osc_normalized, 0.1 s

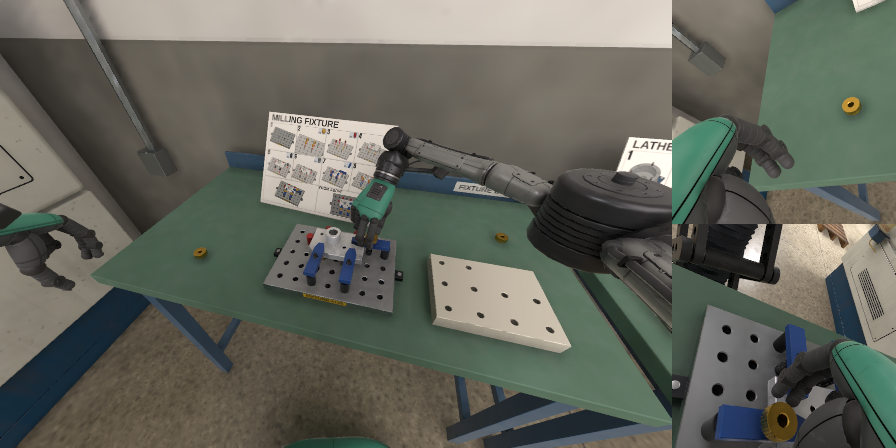R 523 -104 86, 0 1 -100, -79 62 1, 39, tips 15 20 124, 23 73 126, 6 74 125, -10 40 66, -22 39 60. L 378 421 171, 0 0 -100, -98 -18 0, 50, tips 15 -15 125, 23 -79 126, 6 -79 125, -10 -40 66, -21 -39 60. Base. Head -2 35. Camera 131 -2 472, 75 -2 -66, -3 -100 0

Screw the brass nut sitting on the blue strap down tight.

[0.003, 0.000, -0.001, 0.001, -0.002, 0.312, 0.20, 0.000, 0.000, 0.000, 0.000, 0.000, 0.000, 0.000, 0.000, 0.000, 0.000, 0.000, 0.000, 0.000, 0.000, 0.000, 0.000, 0.000, 0.000, 0.000, 0.000, 0.000, -0.03, 0.000, 0.000, 0.000, 0.000, 0.000, 0.000, 0.000, 0.000, 0.000, 0.000, 0.000, 0.000, 0.000, 0.000, 0.000, 0.000, 0.000, 0.000, 0.000, 0.000]
